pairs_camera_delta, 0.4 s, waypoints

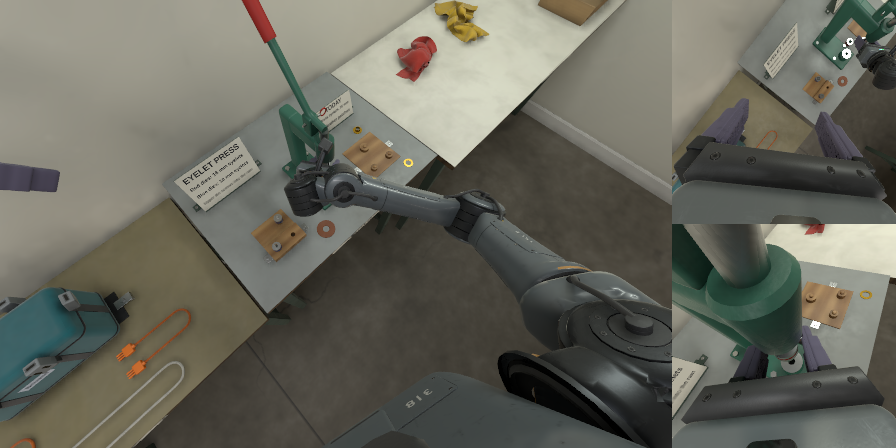R -26 -164 695, 18 -51 84, 97 21 -8, 46. L -416 -70 327, 13 -5 99, 95 28 -12, 94. Base. Camera 749, 0 -36 -93

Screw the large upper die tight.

R: position x=+0 y=+0 z=+0 rotation rx=+0.1 ry=+2.6 rz=+5.0 grip=-40 | L: position x=+1 y=-1 z=+0 rotation rx=+0.1 ry=+0.1 rz=+0.0 | base forward=+0 left=+0 turn_left=+0.0
